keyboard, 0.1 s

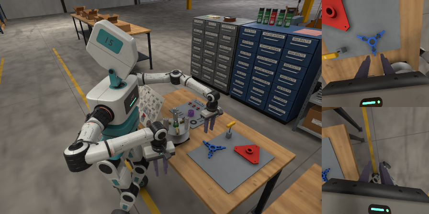R -35 761 577, 0 100 0, -96 0 -27, 30. L 280 852 972, -2 100 -1, -85 -2 -52, 40. Base. Camera 1789, -3 56 83, 100 5 0

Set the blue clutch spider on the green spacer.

L> d2 f20 s1 q1
